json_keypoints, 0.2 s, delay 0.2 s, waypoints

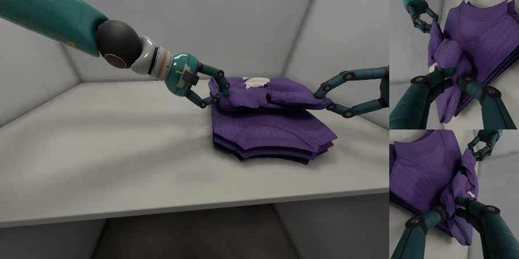R 534 -238 112, 32 83 -46, 31 37 88, 2, tips 0 -10 144, 12 9 145, -12 9 145. L 525 3 110, 36 -80 -47, -33 36 -87, 0, tips 0 9 144, 12 -5 145, -12 -7 146. Base. Head 10 38. Camera 193 15 246, 78 14 -62, 17 -99 0
{"right": {"points": [495.0, -336.9, 167.9, 530.3, -241.9, 102.7, 537.3, -233.7, 122.2], "thumb": [0.0, -10.4, 143.9], "index": [11.5, 8.5, 145.1], "middle": [-11.5, 9.2, 145.2]}, "left": {"points": [481.4, 99.3, 166.6, 521.5, 6.4, 101.4, 528.1, -0.9, 118.9], "thumb": [0.0, 9.0, 144.4], "index": [11.5, -5.5, 145.1], "middle": [-11.5, -6.8, 146.1]}, "base": [0.0, 0.0, 0.000], "head": [0.173, 0.665]}

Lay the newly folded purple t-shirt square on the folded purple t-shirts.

{"right": {"points": [497.1, -339.3, 163.9, 527.5, -242.6, 98.8, 532.6, -234.5, 116.3], "thumb": [0.0, 0.8, 138.6], "index": [11.5, 0.6, 142.3], "middle": [-11.5, 1.4, 141.9]}, "left": {"points": [482.5, 100.9, 162.4, 518.0, 6.6, 96.4, 523.4, -1.5, 113.9], "thumb": [0.0, -3.1, 138.3], "index": [11.5, 3.3, 141.0], "middle": [-11.5, 2.9, 140.9]}, "base": [0.4, 0.2, 0.000]}
